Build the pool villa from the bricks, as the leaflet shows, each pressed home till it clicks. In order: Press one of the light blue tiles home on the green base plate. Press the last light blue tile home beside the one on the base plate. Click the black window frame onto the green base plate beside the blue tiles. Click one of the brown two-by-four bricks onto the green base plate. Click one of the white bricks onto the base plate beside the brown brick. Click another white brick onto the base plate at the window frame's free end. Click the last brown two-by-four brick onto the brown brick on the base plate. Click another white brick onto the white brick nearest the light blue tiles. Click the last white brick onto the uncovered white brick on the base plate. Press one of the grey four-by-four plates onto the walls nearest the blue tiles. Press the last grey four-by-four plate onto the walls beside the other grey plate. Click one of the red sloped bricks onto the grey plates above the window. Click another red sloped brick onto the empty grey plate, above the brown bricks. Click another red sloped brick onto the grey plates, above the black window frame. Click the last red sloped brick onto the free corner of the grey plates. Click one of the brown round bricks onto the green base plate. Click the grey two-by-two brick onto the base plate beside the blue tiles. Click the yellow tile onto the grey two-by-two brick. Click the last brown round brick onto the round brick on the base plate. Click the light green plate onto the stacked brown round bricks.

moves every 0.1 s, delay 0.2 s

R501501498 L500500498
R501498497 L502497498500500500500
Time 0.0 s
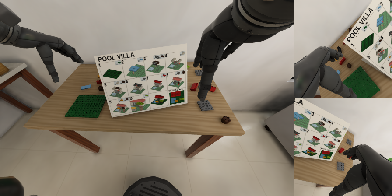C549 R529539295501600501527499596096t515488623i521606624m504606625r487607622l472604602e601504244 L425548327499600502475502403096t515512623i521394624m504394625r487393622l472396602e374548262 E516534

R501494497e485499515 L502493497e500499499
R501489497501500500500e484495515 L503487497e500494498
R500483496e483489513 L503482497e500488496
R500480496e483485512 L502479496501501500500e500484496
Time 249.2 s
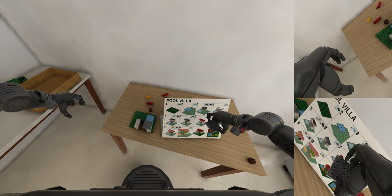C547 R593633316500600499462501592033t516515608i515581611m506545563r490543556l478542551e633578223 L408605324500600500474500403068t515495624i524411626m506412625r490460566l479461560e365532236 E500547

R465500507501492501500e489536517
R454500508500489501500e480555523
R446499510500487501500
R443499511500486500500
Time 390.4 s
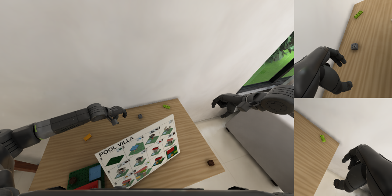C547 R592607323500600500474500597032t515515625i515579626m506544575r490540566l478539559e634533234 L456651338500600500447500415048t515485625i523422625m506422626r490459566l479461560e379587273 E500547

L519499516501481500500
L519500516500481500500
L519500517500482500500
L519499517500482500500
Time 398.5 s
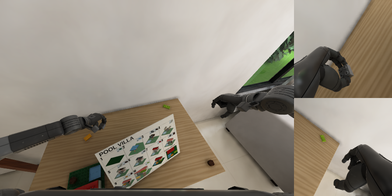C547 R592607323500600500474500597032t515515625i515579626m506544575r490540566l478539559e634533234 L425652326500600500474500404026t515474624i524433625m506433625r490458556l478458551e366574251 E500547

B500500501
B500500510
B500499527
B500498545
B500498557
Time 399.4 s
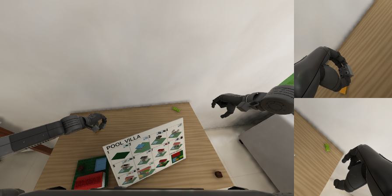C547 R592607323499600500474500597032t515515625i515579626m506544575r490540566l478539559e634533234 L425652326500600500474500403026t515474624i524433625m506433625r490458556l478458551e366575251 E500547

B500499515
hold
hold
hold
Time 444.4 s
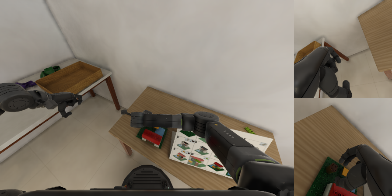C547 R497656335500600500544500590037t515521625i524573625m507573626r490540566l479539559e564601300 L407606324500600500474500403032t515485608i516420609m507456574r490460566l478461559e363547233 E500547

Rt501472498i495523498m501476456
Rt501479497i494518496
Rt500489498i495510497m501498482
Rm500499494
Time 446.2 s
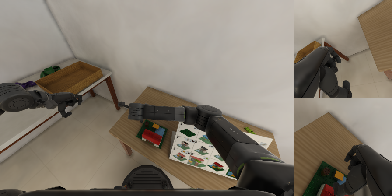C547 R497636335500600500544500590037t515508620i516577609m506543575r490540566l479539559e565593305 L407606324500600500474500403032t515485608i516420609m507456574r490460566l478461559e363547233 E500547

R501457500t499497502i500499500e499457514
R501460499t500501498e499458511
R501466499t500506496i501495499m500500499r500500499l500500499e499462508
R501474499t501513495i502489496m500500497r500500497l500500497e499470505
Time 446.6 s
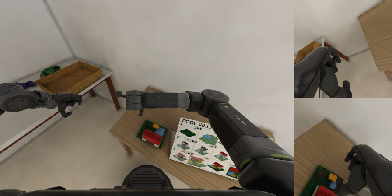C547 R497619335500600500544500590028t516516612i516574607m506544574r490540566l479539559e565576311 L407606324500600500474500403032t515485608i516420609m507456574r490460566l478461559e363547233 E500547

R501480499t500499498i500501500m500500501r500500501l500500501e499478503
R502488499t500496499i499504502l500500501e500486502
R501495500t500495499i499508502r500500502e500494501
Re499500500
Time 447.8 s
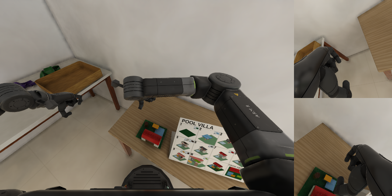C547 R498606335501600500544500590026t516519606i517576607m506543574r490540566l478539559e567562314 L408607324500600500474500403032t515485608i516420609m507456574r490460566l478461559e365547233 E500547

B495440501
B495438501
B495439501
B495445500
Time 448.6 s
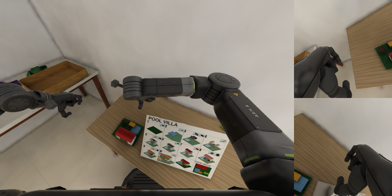C547 R496606335500600500544500590026t516519606i517576607m506543574r490540566l478539559e563562314 L406606324500600500474500403032t515485608i516420609m507456574r490460566l478461559e361547233 E500547

hold
hold
hold
hold
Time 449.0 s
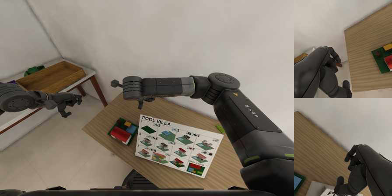C547 R496606335500600500544500590026t516519606i517576607m506543574r490540566l478539559e563562314 L406606324499600500474500403032t515485608i516420609m507456574r490460566l478461559e361547233 E500547

hold
hold
hold
hold
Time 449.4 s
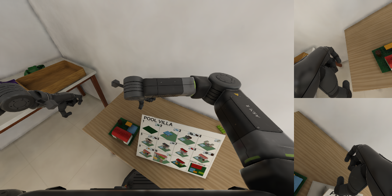C547 R497606335500600500544500590026t516519606i517576607m506543574r490540566l478539559e565562314 L407606324500600500474500403032t515485608i516420609m507456574r490460566l478461559e363547233 E500547

hold
R503500499
R513504499500502500500e510491500
R526509499500504500500e520484498
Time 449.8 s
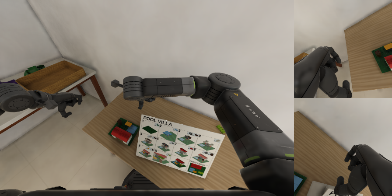C547 R497606335500600500544500590026t516519606i517576607m506543574r490540566l478539559e565562314 L407606324500600500474500403032t515485608i516420609m507456574r490460566l478461559e363547233 E500547

R538513499500505500500e530480496
R547517499500507501500e538488492 Le500499500
R552522499499508500500e540502489
R552518500500508500500
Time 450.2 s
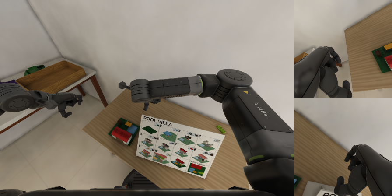C547 R506609335500600501548499588026t516519606i517576607m506543574r490540566l478539559e573556313 L407606324500600500474500403032t515485608i516420609m507456574r490460566l478461559e363547233 E500547

R552523499500508500500
R551519499500507500500
R551520498500507500500e539506478
R551520499500508500500e536503477
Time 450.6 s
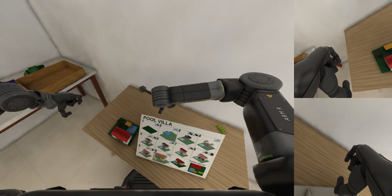C547 R527618335499600500558500581026t516519606i517576607m506543574r490540566l478539559e590558307 L407606324500600500474500403032t515485608i516420609m507456574r490460566l478461559e363547233 E500547

R552520499500508499500
R552521499500508499500
R551520499500507500500
R552521499500508500500
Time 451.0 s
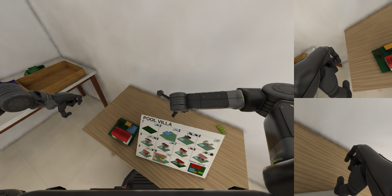C547 R548628334500600500567500575026t516519606i517576607m506543574r490540566l478539559e606561297 L407606324500600500474500403032t515485608i516420609m507456574r490460566l478461559e362547233 E500547

R552520500500508500500e527500471
R551520499500508500500
R552520500501507500500
R551521499500507500500
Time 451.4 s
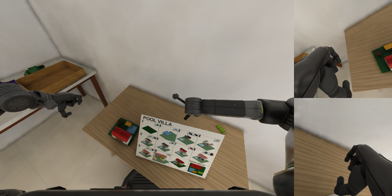C547 R569637334500600500575500567026t516519606i517576607m506543574r490540566l478539559e618563285 L406606324500600500474500403032t515485608i516420609m507456574r490460566l478461559e362547233 E500547

R552521499500508500500
R551520500501508500500e512500479
R551520499500508500500e510500481
R550519500500508499500e507500486
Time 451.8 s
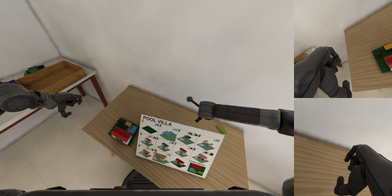C547 R591645334500600500581501558026t516519606i517576607m506543574r490540566l478539559e626565273 L406606324500600500474500403032t515485608i516420609m507456574r490460566l478461559e362547233 E500547

R551520500500508499500
R551521500501507500500
R551521499500507500500
R550520499500508500500
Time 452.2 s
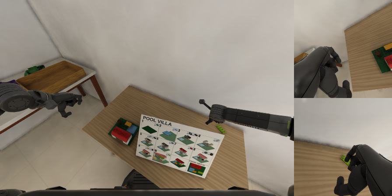C547 R612654334500600500587500548026t516519606i517576607m506543574r490540566l478539559e629565267 L406606324500600500474500403032t515485608i516420609m507456574r490460566l478461559e362547233 E500547

R548521500500508500500
R545523500501507500500e497506505
R533523500501505499500
R522522500500503499500
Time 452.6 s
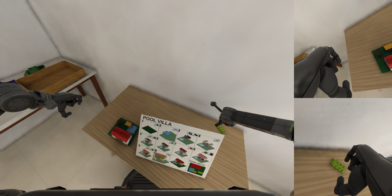C547 R633663334499600500592501538026t516519606i517576607m506543574r490540566l478539559e630567264 L406606324500600500474500403032t515485608i516420609m507456574r490460566l478461559e362547233 E500547

R510520499
R503515500
R500508500
hold
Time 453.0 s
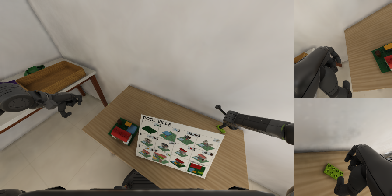C547 R644673333500600500594500534026t516519606i517576607m506543574r490540566l478539559e628571267 L406606324500600500474500403032t515485608i516420609m507456574r490460566l478461559e362547233 E500547

hold
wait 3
R499499501
hold
hold
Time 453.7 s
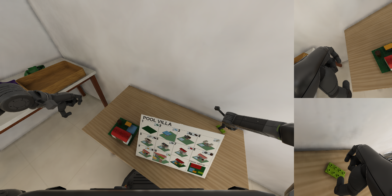C547 R644675333500600500594500534026t516519606i517576607m506543574r490540566l478539559e627572268 L406606324500600500474500403032t515485608i516420609m507456574r490460566l478461559e362547233 E500547

hold
R500510500
R500519500501501500500
R500521500
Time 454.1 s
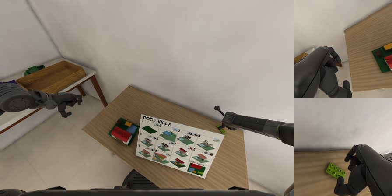C547 R644675334500600500594500534026t516519606i517576607m506543574r490540566l478539559e627572269 L406606324500600500474500403032t515485608i516420609m507456574r490460566l478461559e362547233 E500547

R500517501
R500512500
R500508500
hold
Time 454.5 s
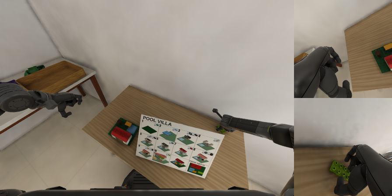C547 R644683334500600501594500533026t516519606i517576607m506543574r490540566l478539559e624578271 L406606324500600500474500403032t515485608i516420609m507456574r490460566l478461559e362547233 E500547

R499501500
R499500500
hold
Rt500502501i500498501
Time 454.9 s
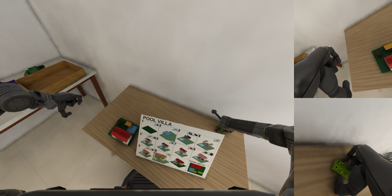C547 R644685334500600501594500533026t516519606i517576607m506543574r490540566l478539559e623579272 L406606324500600500474500403032t515485608i516420609m507456574r490460566l478461559e362547233 E500547

Rt500504501i500496501
hold
Ri500495501
Ri501495500
Rt501501499i501495500
Rt501502499i501495500
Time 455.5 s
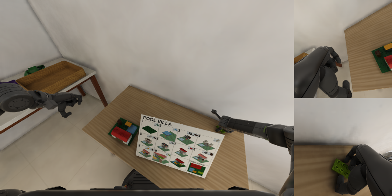C547 R644685334500600501594500533020t516522607i517571608m506543574r490540566l478539559e623579272 L406606324500600500474500403032t515485608i516420609m507456574r490460566l478461559e362547233 E500547

Rt501504500i500495500
Rt500499500i499500500
Rt500503499i500496499m500500498r500500499l501500499
Rt500508497i501492496m500500497r500500497l501500497
Rt501512496i502490495m500500497
Rm500500497r500500497
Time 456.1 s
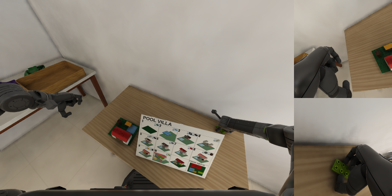C547 R644685334500600501594500533016t517524606i517566607m506544573r490540566l479539559e623579272 L406606324500600500474500403032t515485608i516420609m507456574r490460566l478461559e362547233 E500547

Rt501512496i502488495m500500497r500500497l501501497
Rm500500497
Rm500500497r500500497
Ri502487495m500500497r500501497l500500498
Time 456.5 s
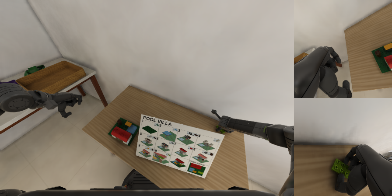C547 R644685334500600501594500533016t517525606i517567607m506544570r490540562l479539555e623579272 L406606324500600500474500403032t515485608i516420609m507456574r490460566l478461559e362547233 E500547

hold
R501497500m500500497r500501497l500500498
R501493500
R500488500
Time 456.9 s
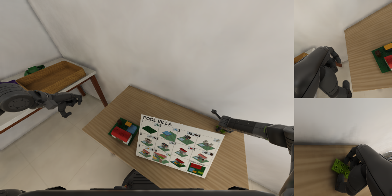C547 R644685334500600501594500533015t517525607i517567608m506544566r490541559l479540553e623579272 L406606324500600500474500403032t515485608i516420609m507456574r490460566l478461559e362547233 E500547

R500486500t500512495m500501498r500501499l500501499
R500484500
R500484500e505488497
R500484499r499501499l500501500
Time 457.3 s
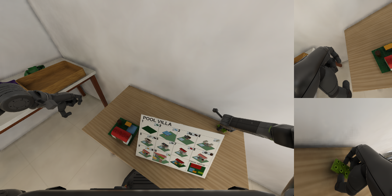C547 R644681334500600501594500533016t517525607i517567608m506544564r490542557l479540551e625577270 L406606324500600500474500403032t515485608i516420609m507456574r490460566l478461559e362547233 E500547

R500485500
R500485500
R501484500
R500484500
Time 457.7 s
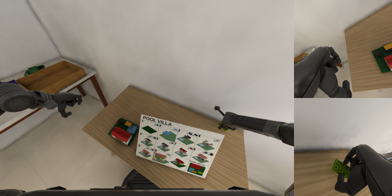C547 R644674334500600501594500533016t517525607i517567608m506545563r490543556l478542551e627572269 L406606324500600500474500403032t515485608i516420609m507456574r490460566l478461559e362547233 E500547

R500485500
R499486500
R499488501
R500491500
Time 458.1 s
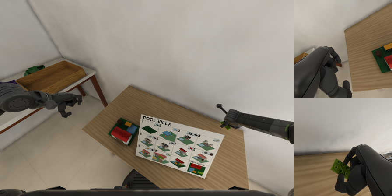C547 R644668334500600501594500533016t517525607i517567608m506545563r489543556l478542551e629569266 L406606324500600500474500403032t515485608i516420609m507456574r490460566l478461559e362547233 E500547

R500494500
R500496500
hold
hold
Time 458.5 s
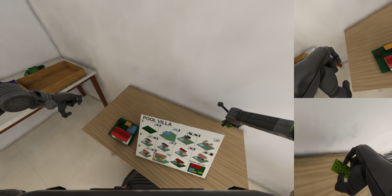C547 R644665334500600501594500533016t517525607i517567608m506545563r489543556l478542551e630568264 L406606324500600500474500403032t515485608i516420609m507456574r490460566l478461559e362547233 E500547

hold
B500504504
B498514517
B496529534
B494542549
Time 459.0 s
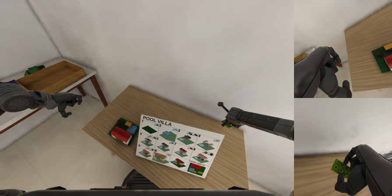C547 R643665334500600501594500533016t517525607i517567608m506545563r489543556l478542551e630567264 L406606324500600500474500403032t515485608i516420609m507456574r490460566l478461559e361547233 E500547

B493551558
B493552559
B493548554
B495536542
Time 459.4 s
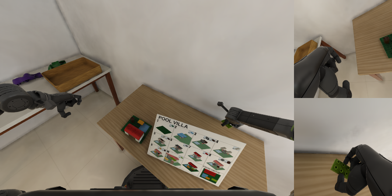C547 R642665334500600501594500533016t517525607i517567608m506545563r489543556l478542551e629567264 L405606324499600500474500403032t515485608i516420609m507456574r490460566l478461559e361547232 E500547

B497522526
hold
hold
hold
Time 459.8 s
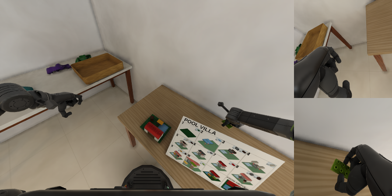C547 R645664334501600501594499533016t517525607i517567608m506545563r489543556l478542551e633568264 L408607325501600500474500403032t515485608i516420609m507456574r490460566l478461559e365548234 E500547

hold
hold
hold
hold
